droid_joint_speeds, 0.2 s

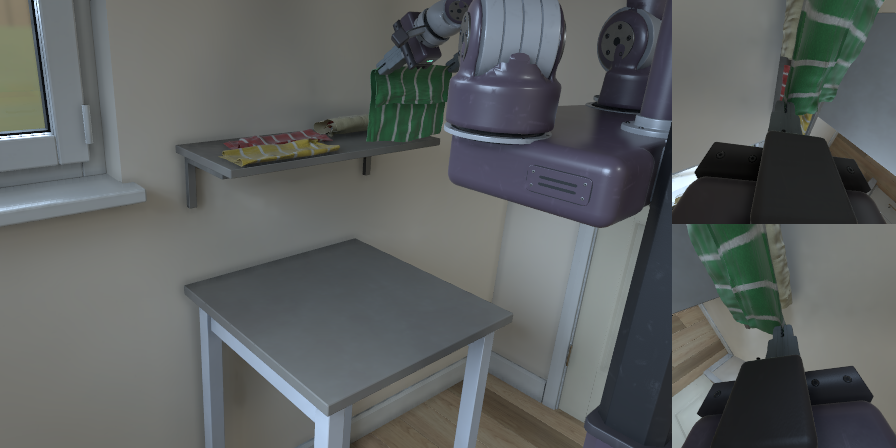R joints 18 -1 33 122 -29 -30 -74, 491 -276 1306, 82 -2 -58, 58 -1 82, 3. L joints -44 25 6 118 68 -36 -127, 496 -59 1308, 82 -2 -57, -57 2 -82, 2. Torso joints 962. Base. Camera -332 803 1407, 70 -63 -35, -66 -75 5

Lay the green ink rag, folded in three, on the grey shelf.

[0.03, 0.20, -0.08, -0.22, -0.14, 0.08, 0.13, 1.00, 0.06, 0.18, -0.08, -0.24, 0.12, 0.08, -0.20, 1.00, 0.000, 0.000, 0.000, 0.00]
